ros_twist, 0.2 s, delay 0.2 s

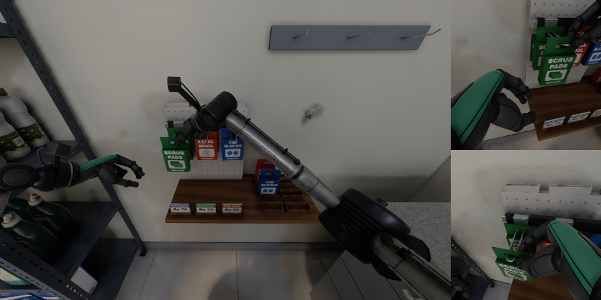R 609 142 279, 8 64 -76, 100 -8 4, 11, tips 14 35 125, 23 60 126, 8 61 125, -10 41 59, -22 40 52. L 520 270 192, 13 -64 -76, -99 -8 -10, 20, tips 15 -29 125, 23 -65 126, 7 -65 125, -10 -40 66, -21 -39 60. Base. Head 0 22. Camera 175 0 516, 84 0 -54, 0 -100 0

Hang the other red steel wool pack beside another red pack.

right_twist: {linear: {x: 0.002, y: -0.025, z: 0.067}, angular: {x: 0.00, y: 0.00, z: 0.00}}
right_gripper: {position: 0.014}
right_thumb: {thumb_x: 0.000, thumb_y: 0.000, thumb_z: 0.000}
right_index: {index_x: 0.000, index_y: 0.000, index_z: 0.000}
right_middle: {middle_x: 0.000, middle_y: 0.000, middle_z: 0.000}
right_ring: {ring_x: 0.000, ring_y: 0.000, ring_z: 0.009}
right_little: {little_x: -0.002, little_y: 0.001, little_z: 0.006}
left_twist: {linear: {x: 0.000, y: 0.000, z: 0.000}, angular: {x: 0.00, y: 0.00, z: 0.00}}
left_gripper: {position: 0.020}
left_thumb: {thumb_x: 0.000, thumb_y: 0.000, thumb_z: 0.000}
left_index: {index_x: 0.000, index_y: 0.000, index_z: 0.000}
left_middle: {middle_x: 0.000, middle_y: 0.000, middle_z: 0.000}
left_ring: {ring_x: 0.000, ring_y: 0.000, ring_z: 0.000}
left_little: {little_x: 0.000, little_y: 0.000, little_z: 0.000}
cmd_vel: {linear: {x: 0.000, y: 0.000}, angular: {z: 0.00}}
head: {pan: 0.00, tilt: 0.00}
